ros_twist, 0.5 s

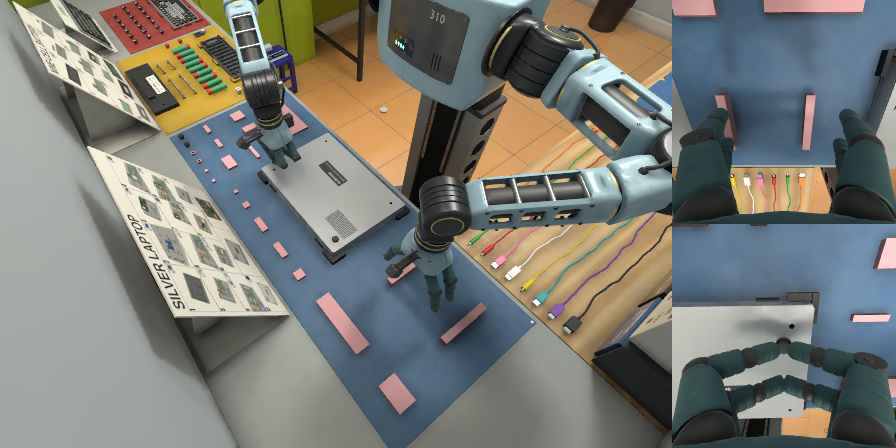R 423 -133 64, -6 -1 -100, -3 -100 1, 6, tips 19 -11 109, 19 11 109, -19 6 107, -19 -6 107. L 405 324 111, 1 0 -100, -4 -100 0, 112, tips 19 66 131, 19 -66 131, -19 -66 131, -19 66 131. Base. Camera 703 467 750, -33 -44 -84, -78 62 -2

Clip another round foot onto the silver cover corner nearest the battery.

right_twist: {linear: {x: -0.135, y: 0.230, z: -0.001}, angular: {x: 0.00, y: 0.00, z: 0.00}}
right_gripper: {position: 0.000}
right_thumb: {thumb_x: 0.000, thumb_y: 0.000, thumb_z: 0.000}
right_index: {index_x: 0.000, index_y: 0.000, index_z: 0.000}
right_middle: {middle_x: 0.000, middle_y: 0.000, middle_z: 0.000}
right_ring: {ring_x: 0.000, ring_y: 0.000, ring_z: 0.000}
left_twist: {linear: {x: 0.000, y: 0.001, z: 0.000}, angular: {x: 0.00, y: 0.00, z: 0.00}}
left_gripper: {position: 0.112}
left_thumb: {thumb_x: 0.000, thumb_y: 0.000, thumb_z: 0.000}
left_index: {index_x: 0.000, index_y: 0.000, index_z: 0.000}
left_middle: {middle_x: 0.000, middle_y: 0.000, middle_z: 0.000}
left_ring: {ring_x: 0.000, ring_y: 0.000, ring_z: 0.000}
cmd_vel: {linear: {x: 0.000, y: 0.000}, angular: {z: 0.000}}
